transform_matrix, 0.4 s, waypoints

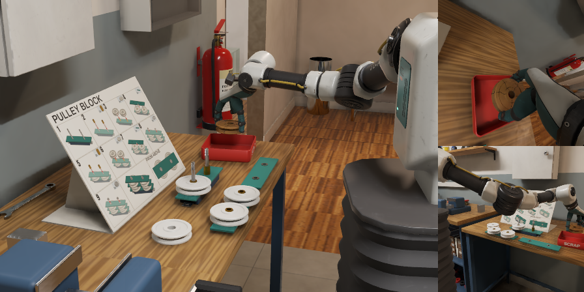R 422 -731 944, 0 0 -100, 74 -67 0, 83, tips 15 0 125, 24 97 125, 6 98 125, -10 43 56, -22 42 51. Base. Camera 297 1030 1485, 9 -94 -33, -100 -9 0
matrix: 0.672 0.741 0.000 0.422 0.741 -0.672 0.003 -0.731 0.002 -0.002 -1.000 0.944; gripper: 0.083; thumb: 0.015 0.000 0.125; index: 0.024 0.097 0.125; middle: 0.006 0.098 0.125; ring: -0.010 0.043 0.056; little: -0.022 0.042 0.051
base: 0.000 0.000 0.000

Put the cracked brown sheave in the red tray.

matrix: 0.661 0.750 0.002 0.425 0.750 -0.661 0.001 -0.727 0.002 0.001 -1.000 0.898; gripper: 0.068; thumb: 0.014 0.021 0.125; index: 0.023 0.086 0.126; middle: 0.006 0.088 0.126; little: -0.021 0.040 0.052
